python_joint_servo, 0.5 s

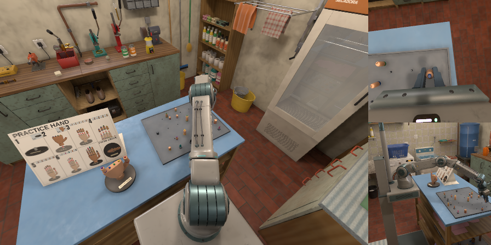R joints 32 70 -13 48 30 48 -51, 697 -419 75, 35 -2 -94, -2 -100 1, 18. Torso joints 605. Base. Camera -8 109 776, 58 -35 -74, -51 -86 0
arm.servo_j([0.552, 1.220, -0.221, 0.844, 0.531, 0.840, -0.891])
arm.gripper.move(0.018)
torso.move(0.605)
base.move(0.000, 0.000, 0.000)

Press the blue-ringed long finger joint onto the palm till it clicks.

arm.servo_j([0.496, 0.877, -0.086, 1.432, 0.552, 0.683, -1.310])
arm.gripper.move(0.000)
